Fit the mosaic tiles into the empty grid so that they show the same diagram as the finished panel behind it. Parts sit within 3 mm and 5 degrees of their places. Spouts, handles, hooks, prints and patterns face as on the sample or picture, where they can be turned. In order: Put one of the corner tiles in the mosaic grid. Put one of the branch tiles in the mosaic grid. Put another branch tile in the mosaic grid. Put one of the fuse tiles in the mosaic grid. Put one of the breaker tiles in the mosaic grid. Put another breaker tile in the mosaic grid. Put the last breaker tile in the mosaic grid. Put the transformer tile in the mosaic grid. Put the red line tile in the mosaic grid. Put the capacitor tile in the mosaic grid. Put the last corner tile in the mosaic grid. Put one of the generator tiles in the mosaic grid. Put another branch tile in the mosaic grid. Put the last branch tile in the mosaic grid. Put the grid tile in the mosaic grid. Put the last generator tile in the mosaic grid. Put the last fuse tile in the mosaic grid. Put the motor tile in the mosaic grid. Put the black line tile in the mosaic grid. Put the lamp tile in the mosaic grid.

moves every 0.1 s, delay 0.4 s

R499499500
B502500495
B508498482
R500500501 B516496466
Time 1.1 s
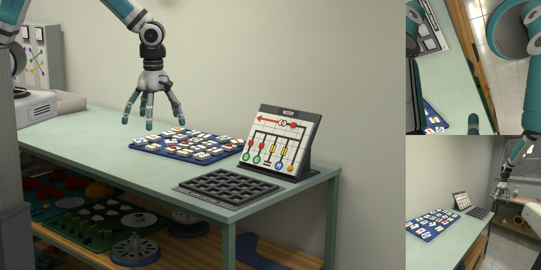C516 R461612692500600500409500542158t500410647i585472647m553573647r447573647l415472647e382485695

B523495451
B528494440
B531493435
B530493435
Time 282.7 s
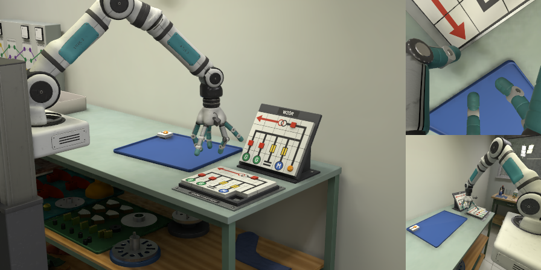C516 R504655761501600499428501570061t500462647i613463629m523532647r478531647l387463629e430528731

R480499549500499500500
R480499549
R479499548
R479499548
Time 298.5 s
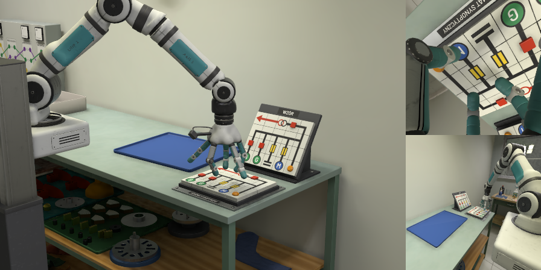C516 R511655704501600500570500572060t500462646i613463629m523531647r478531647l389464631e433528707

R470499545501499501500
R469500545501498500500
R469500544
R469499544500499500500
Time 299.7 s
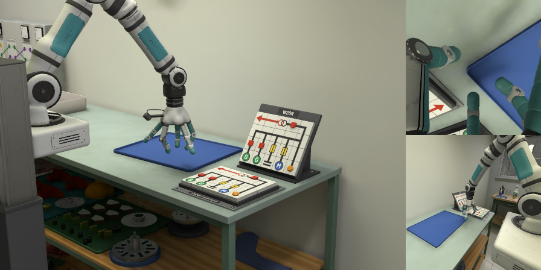C516 R472655763501600499565500576060t500462646i613463629m523531647r478531646l389464631e412516732

R480528530
R487537518
R494533507
R499522500
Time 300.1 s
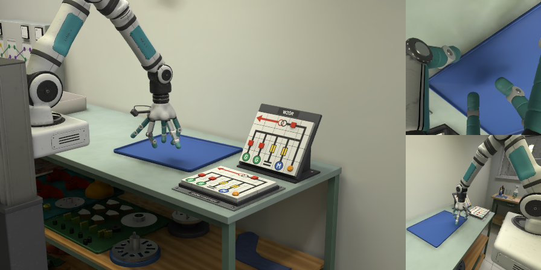C516 R459657783500600499564500577060t500462646i613463629m523531647r478531646l389464631e408517741

R501510498
R500502498
hold
R500499499500499500500
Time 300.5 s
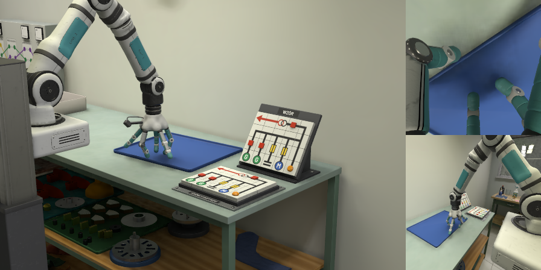C516 R452671793500600499564500577060t500462646i613463629m523531647r478531646l389464631e411524751

hold
R501499499500500500500
R503500502
R506501505
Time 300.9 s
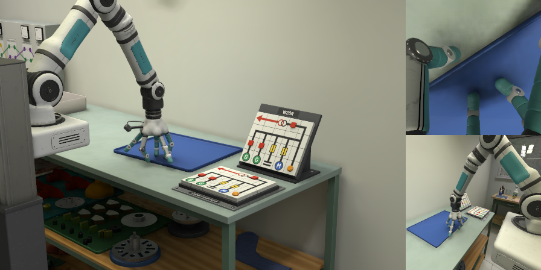C516 R452674792500600500564500577060t500462646i613463629m523531647r478531646l389464631e413526752

R510501511
R514500517
R517499523t500502500
R518499525t500504500
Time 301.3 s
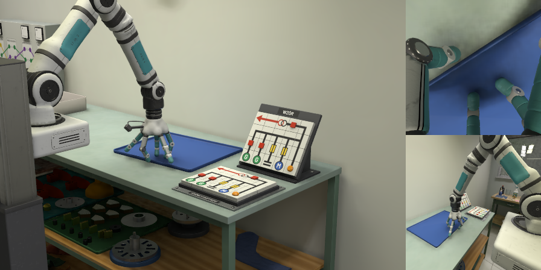C516 R453674793500600500563500577060t500462646i613463629m523531647r478531646l389464631e413526753

R518499523t500505500
R516499520t500505499
R511499515t500505499
R507499509t500505499
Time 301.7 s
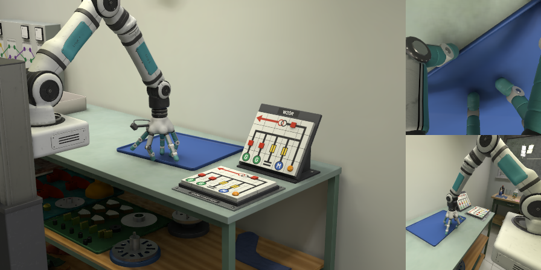C516 R458674800500600499563501577063t500458647i613463629m523531647r478531646l389464631e416530756

R502498501t500505499
R498497497
R497498496t500503499
Rt500499500
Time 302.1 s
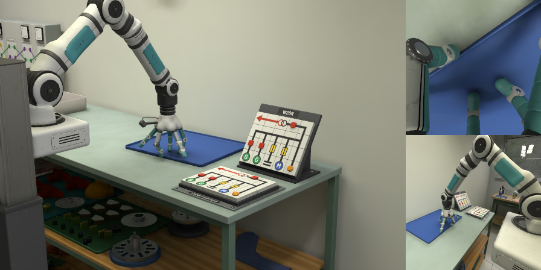C516 R465674809500600499563501577062t500460647i613463629m523531647r478531646l389464631e418535760

Rt500497500
R500499498
hold
hold
